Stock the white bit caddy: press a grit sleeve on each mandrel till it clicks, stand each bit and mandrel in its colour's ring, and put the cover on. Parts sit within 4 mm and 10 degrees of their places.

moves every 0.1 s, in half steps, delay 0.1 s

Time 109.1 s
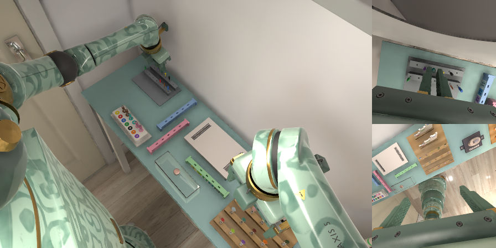C560 R533646290499600500549501413110e546582221 L478720440515598515569500427011e418656382

L499514499
L500512497
hold
hold
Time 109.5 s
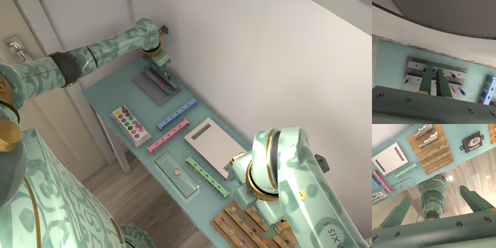C560 R533646290499600500549501413110e546582221 L478723440515598515569500428011e419656381

hold
L500500500500500500497
hold
L500500500500500500497
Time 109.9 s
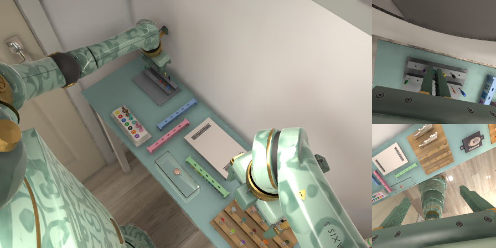C560 R533646290499600500549501413110e546582221 L478724440515598515569500428008e420656381

hold
L499492499
L499478499
L500460500
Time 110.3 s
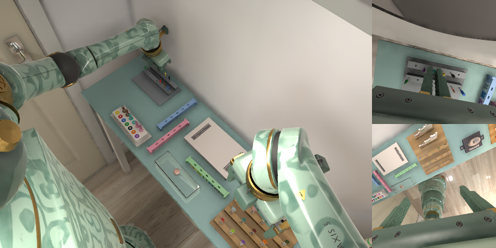C560 R533646290499600500549501413110e546582221 L478723439515598515569500428007e419656381

L500440500
L496438490
L490452476500502500500
L481472456
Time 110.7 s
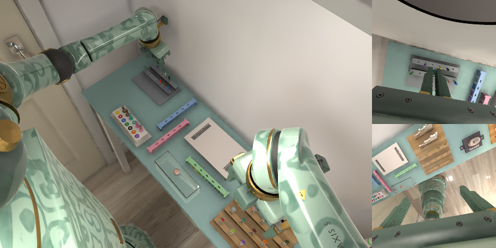C560 R533646290499600500549501413110e546582221 L478711438515598515569501427007e415655383

L473488434497502500500e442518482
L469498418497502500500
L467502411499502501500
L464502408499502501500
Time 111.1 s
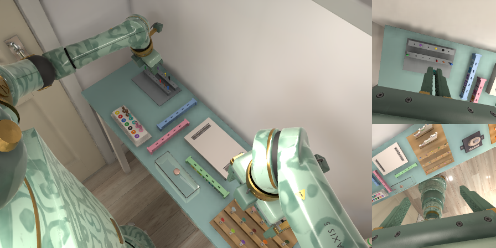C560 R533646290499600500549501413110e546582221 L472709424515598515568500426007e403657380

L464500405
L466500407499502499500
L466502407499504499500
L466502410
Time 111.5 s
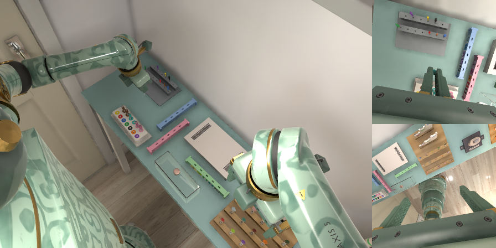C560 R533646290499600500549501413110e546582221 L465709404516598515566500425007e388658375

L467500414499502501500e457502472
L471502427499502501500
L479506445499502501500
L489506466
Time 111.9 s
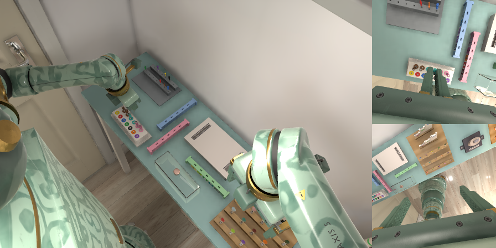C560 R533646290499600500549501413110e546582221 L458709387516598514565500424007e379658370

L494504486
hold
hold
hold
L500518500
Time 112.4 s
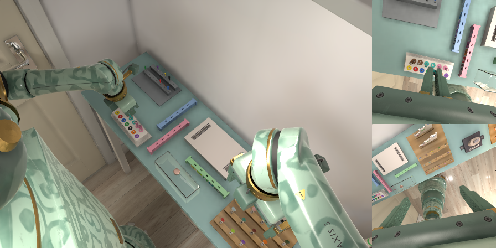C560 R533646290499600500549501413110e546582221 L457710384516598514565500424007e377658368

L500536500
L499538499
L499530499
L500522500
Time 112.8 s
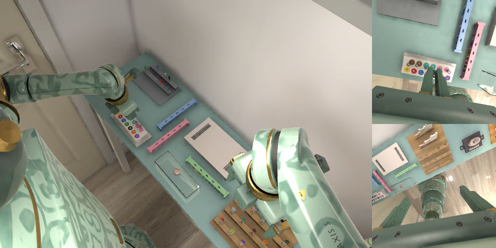C560 R533646290499600500549501413110e546582221 L457716384516598513565500424007e377660366

L500520500
L500520500
L499520499
L499512499
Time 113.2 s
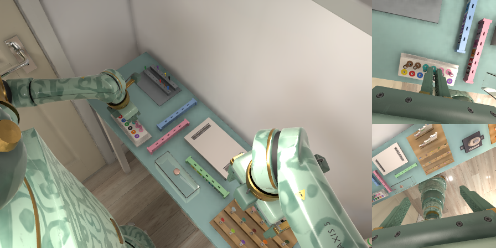C560 R533646290499600500549501413110e546582221 L457721384516598513565500424007e378662364

hold
hold
L500500500500502500504
hold
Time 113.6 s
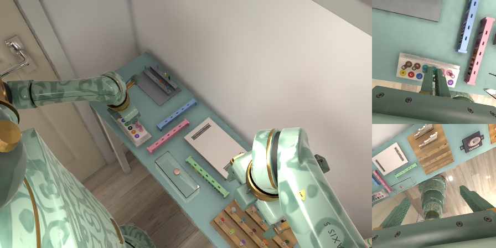C560 R533646290499600500549501413110e546582221 L457722384516598514565500424007e378662363

L500500500500500500500
hold
L500492500
L500478500
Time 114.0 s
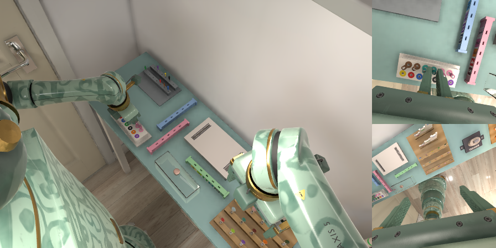C560 R533646290499600500549501413110e546582221 L457722384516598513564500423011e378662363

L504474507
L513480518500498500500
L527488535e531508514
L540496551500498500500e548512517
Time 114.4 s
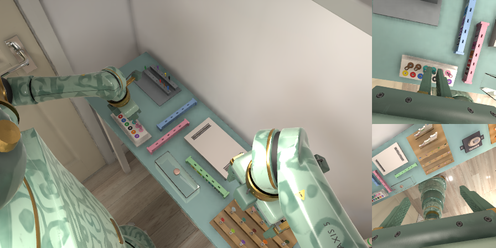C560 R533646290499600500549501413110e546582221 L458718385516598513564500423011e379661366

L550498561500498500500e559512522
L553498566500498500500e567508524
L555500569500498500500
L555500569501496499500
